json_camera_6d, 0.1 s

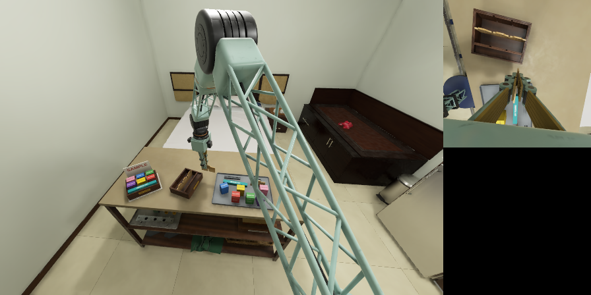R -115 120 1000, 2 79 61, 29 -59 75, 4. Camera 1665, 0 -79 -61
{"arm": {"position": [-0.115, 0.120, 1.000], "rotation": [-0.957, -0.164, 0.238, 0.289, -0.590, 0.754], "gripper": 0.004}}

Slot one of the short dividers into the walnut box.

{"arm": {"position": [-0.175, 0.121, 1.000], "rotation": [-0.949, -0.208, 0.236, 0.314, -0.583, 0.749], "gripper": 0.000}}
